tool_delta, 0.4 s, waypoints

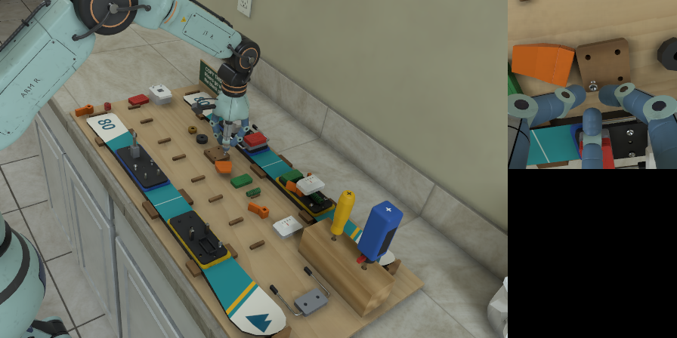R 23 687 965, 0 100 1, 7 -1 100, 15, tips 0 -15 146, 13 8 147, -13 8 147. Base. Camera 750, 8 62 78, 99 -13 0

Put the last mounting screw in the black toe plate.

R501499525500500500499t500500500i500499500m501499500 B500500500
